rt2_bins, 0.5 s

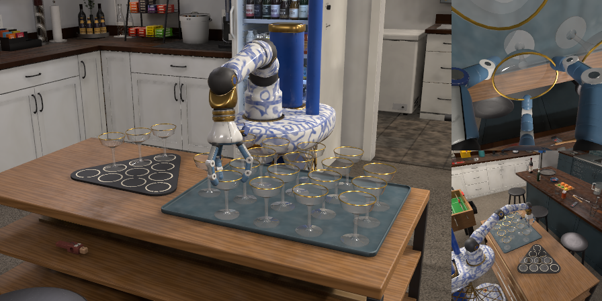R 717 194 112, 17 12 -98, 63 75 20, 75, tips 0 -46 147, 39 22 146, -39 23 147. Base. Camera 1925 849 633, -84 -45 -31, -47 88 -2

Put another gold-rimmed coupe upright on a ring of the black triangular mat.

0 126 115 156 128 128 124 148 128 129 128 127 127 128 129 127 128 128 128 128
